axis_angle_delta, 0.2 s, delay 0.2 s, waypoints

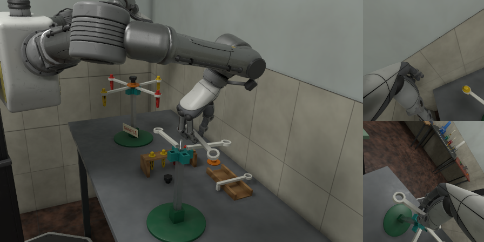R 321 -584 337, 23 20 -95, -97 10 -21, 7, tips 17 39 134, 26 62 135, 6 61 135, -11 47 60. L 657 229 433, 0 0 -100, -100 0 0, 104, tips 9 10 133, 25 -112 135, 7 -113 135, -11 -113 131. Base. Camera -200 -1175 705, 57 72 -39, 80 -60 5

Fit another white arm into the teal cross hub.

right position: -1.3 -1.8 -4.6; rotation: 0.08 -0.09 -0.99 5.9; gripper: 0.0; thumb: 0.0 2.1 -0.8; index: -0.2 -1.1 -0.4; middle: 0.0 -0.9 -0.4; ring: 0.0 -0.1 0.0
left position: 0.1 0.0 0.0
base: 0.0 0.1 0.0
